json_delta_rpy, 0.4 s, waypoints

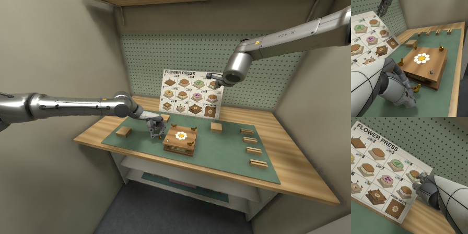R 731 -209 186, 22 5 -98, 95 -26 20, 37, tips 31 105 101, 28 155 104, 5 162 115, -19 156 106. L 577 91 47, -23 -17 -96, -58 82 -1, 0, tips 18 -43 121, 19 -57 123, 7 -47 69, -11 -45 61. Base. Head 1 34. Camera 142 1 455, 83 1 -56, 1 -100 0

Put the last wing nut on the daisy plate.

{"right": {"position": {"x": -0.1, "y": -0.5, "z": 0.4}, "thumb": {"thumb_x": -0.3, "thumb_y": 0.2, "thumb_z": 0.1}, "index": {"index_x": 0.1, "index_y": 0.0, "index_z": 0.0}, "middle": {"middle_x": 0.0, "middle_y": 4.0, "middle_z": -4.8}, "ring": {"ring_x": 0.2, "ring_y": -0.4, "ring_z": 0.4}}, "left": {"position": {"x": -26.9, "y": -18.7, "z": 51.3}, "rotation": {"roll": 0.1, "pitch": -0.8, "yaw": 25.0}, "thumb": {"thumb_x": 0.7, "thumb_y": -7.5, "thumb_z": -3.0}, "index": {"index_x": 2.1, "index_y": 7.6, "index_z": -4.1}, "middle": {"middle_x": 0.0, "middle_y": -1.0, "middle_z": -1.2}, "ring": {"ring_x": 0.0, "ring_y": -1.5, "ring_z": -0.7}}, "base": {"forward": 0.6, "left": 0.2, "turn_left": 0.0}}
